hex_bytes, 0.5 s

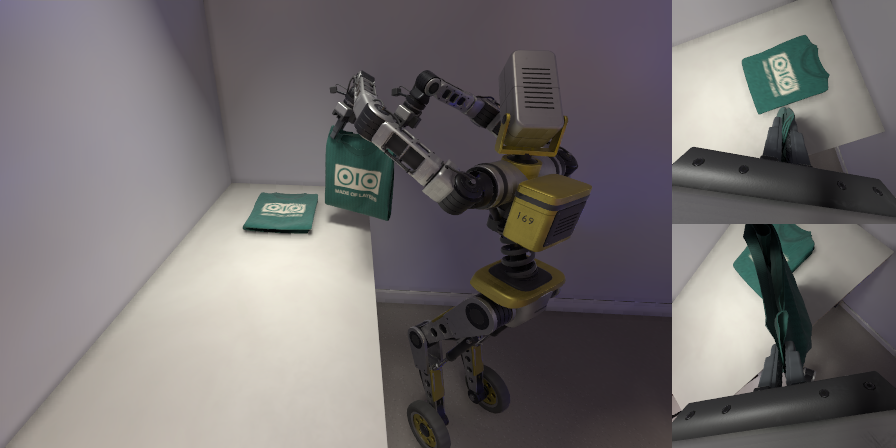R 191 300 1090, -45 89 11, 53 17 83, 7. L 2 313 1203, -46 88 11, 53 17 83, 7. Base. Camera 685, 1 50 87, 100 -2 0

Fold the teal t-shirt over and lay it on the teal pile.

7FE7FA808800800800F247FF7F9800800800800F44F918DBADA
